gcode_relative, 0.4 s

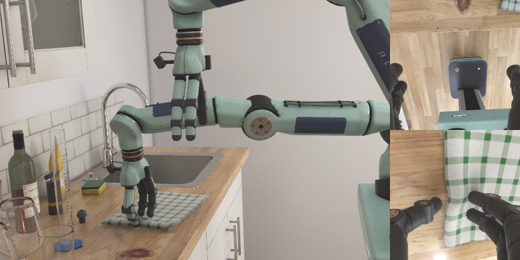R 796 -88 947, 0 -14 -99, -15 -98 14, 38, tips 0 -31 177, 15 29 178, -15 29 179. L 565 139 1253, 0 0 -100, 0 -100 0, 152, tips 0 92 177, 15 -91 178, -15 -91 178. Camera 280 1254 1451, 24 -95 -18, -97 -24 -5

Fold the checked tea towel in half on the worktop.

T1 G91 G1 X-0.3 Y0.9 Z-0.3 A0.2 B0.2 C0.2 S37.8
